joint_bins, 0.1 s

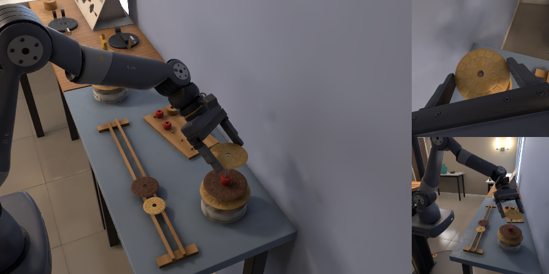R joints -6 34 81 -51 53 -90, 619 -79 1072, 39 -59 -71, -83 -56 0, 92. Torso joints 527. Base. Camera 239 -704 1745, 35 68 -65, 90 -43 3

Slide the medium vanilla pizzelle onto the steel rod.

128 130 129 126 126 132 207 128 128 128 128
